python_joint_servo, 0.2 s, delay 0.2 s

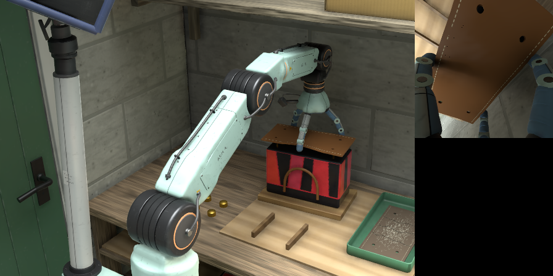R joints 2 50 43 1 82 -6, 663 -16 217, -1 1 -100, 100 7 0, 142, tips 0 -92 141, 76 44 142, -77 45 142. Torso joints 308. Base. Camera -788 -693 990, 73 53 -44, 57 -82 -5
arm.servo_j([0.028, 0.871, 0.744, 0.013, 1.438, -0.103])
arm.gripper.move(0.142)
arm.move_thumb(0.000, -0.092, 0.141)
arm.move_index(0.076, 0.044, 0.142)
arm.move_middle(-0.077, 0.045, 0.142)
torso.move(0.308)
base.move(0.000, 0.000, 0.000)

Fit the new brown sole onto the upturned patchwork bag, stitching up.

arm.servo_j([0.025, 0.926, 0.713, 0.010, 1.412, -0.101])
arm.move_thumb(0.000, -0.088, 0.143)
arm.move_index(0.075, 0.042, 0.143)
arm.move_middle(-0.074, 0.041, 0.144)
